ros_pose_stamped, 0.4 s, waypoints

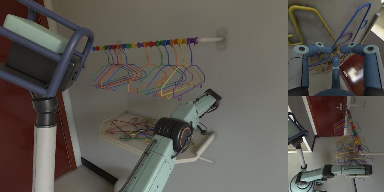R 562 113 41, -35 54 -77, -56 54 63, 21, tips 0 -19 133, 16 9 133, -17 9 132. Base. Camera -162 -275 490, 75 61 -27, 61 -79 -7
pose: {position: {x: 0.5621, y: 0.1126, z: 0.0413}, orientation: {x: 0.344, y: -0.875, z: -0.334, w: 0.070}}
gripper: {position: 0.0213}
thumb: {thumb_x: 0.0000, thumb_y: -0.0185, thumb_z: 0.1326}
index: {index_x: 0.0161, index_y: 0.0090, index_z: 0.1327}
middle: {middle_x: -0.0166, middle_y: 0.0092, middle_z: 0.1325}
base: {forward: 0.0000, left: 0.0000, turn_left: 0.000}

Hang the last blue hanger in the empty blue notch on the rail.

pose: {position: {x: 0.5567, y: 0.1363, z: 0.0133}, orientation: {x: 0.371, y: -0.881, z: -0.277, w: 0.099}}
gripper: {position: 0.0216}
thumb: {thumb_x: 0.0000, thumb_y: -0.0191, thumb_z: 0.1325}
index: {index_x: 0.0158, index_y: 0.0087, index_z: 0.1322}
middle: {middle_x: -0.0168, middle_y: 0.0095, middle_z: 0.1331}
base: {forward: 0.0000, left: 0.0001, turn_left: 0.000}
